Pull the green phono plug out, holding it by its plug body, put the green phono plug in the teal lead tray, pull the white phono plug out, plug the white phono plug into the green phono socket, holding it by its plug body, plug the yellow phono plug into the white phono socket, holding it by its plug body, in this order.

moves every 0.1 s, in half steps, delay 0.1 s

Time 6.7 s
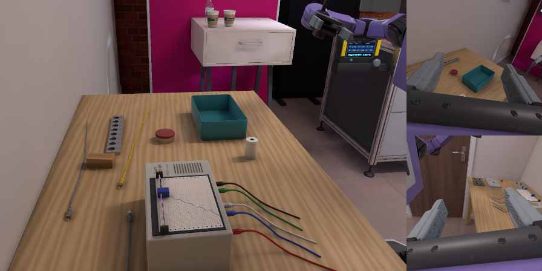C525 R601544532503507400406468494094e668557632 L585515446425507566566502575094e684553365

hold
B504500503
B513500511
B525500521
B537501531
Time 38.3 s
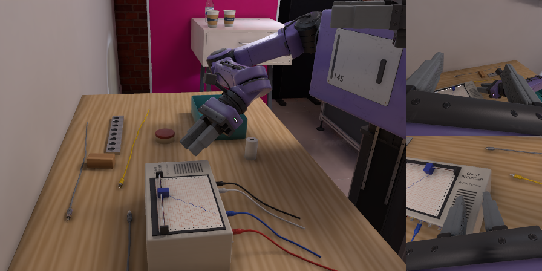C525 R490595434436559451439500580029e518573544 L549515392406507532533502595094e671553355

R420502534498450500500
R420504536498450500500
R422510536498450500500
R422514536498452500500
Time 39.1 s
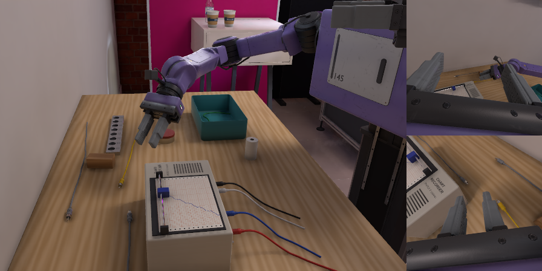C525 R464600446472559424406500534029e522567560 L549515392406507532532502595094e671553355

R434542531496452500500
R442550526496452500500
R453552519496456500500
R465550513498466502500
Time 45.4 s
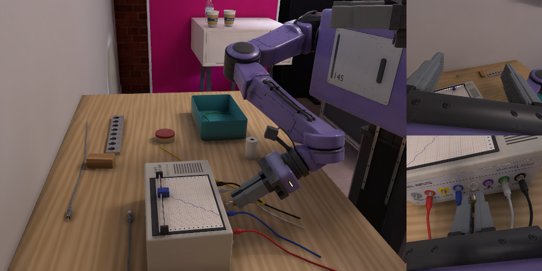C525 R520614409419557486483500599010e527559488 L549515392406507532532502595094e671552355

hold
hold
hold
R494498500500500498500
R488496499500500496500
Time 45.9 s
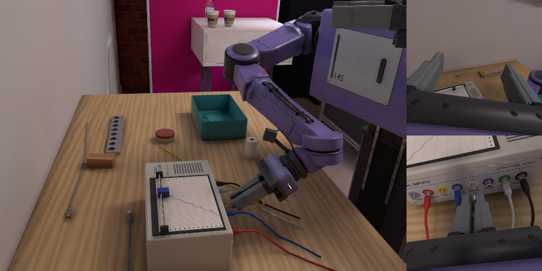C525 R519615409419557486483500599010e527559488 L549515392406507532532502595094e671553355

R486496499
R486498499
R486500497
R486500497
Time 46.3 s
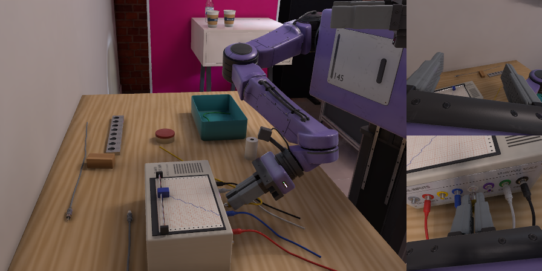C525 R517614409420558486483500599010e526559489 L549515392406507532532502595094e671553355

hold
hold
hold
R498500500
hold
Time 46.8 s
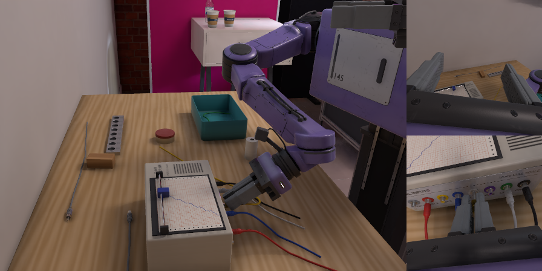C525 R516614409420558486483500599010e526560489 L549515392406507532532502595094e671553355

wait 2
R490500499500500502500
R480500497
R474502496
R468504496500500504500
R466504496498500506500
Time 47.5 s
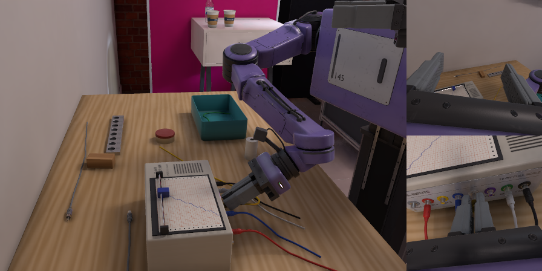C525 R515614408420558486483500599010e526560490 L550515393406507532532502595094e671552356

R466504494
R472504496498502502500
R474504496500502500500
R484502499
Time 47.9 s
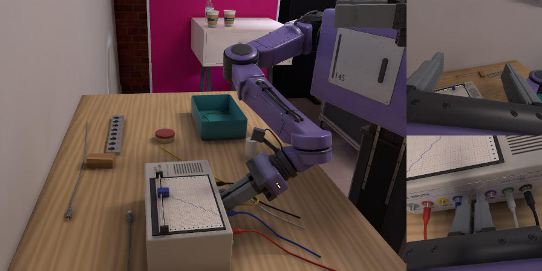C525 R514614408420558486483500599010e526560490 L550514393406507532532503595094e672553356

R496500500
R502498502
R504498502
R506498502
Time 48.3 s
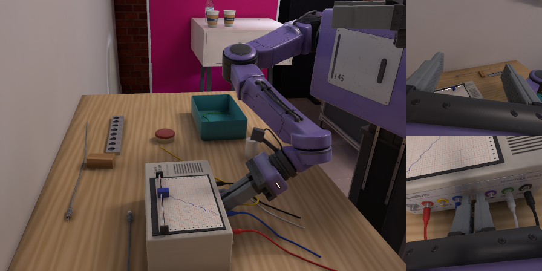C525 R514614408420558487483500599009e525559490 L549515392406507532533502595094e671553355

hold
hold
hold
R504498502500500500510
R504498502500500500508
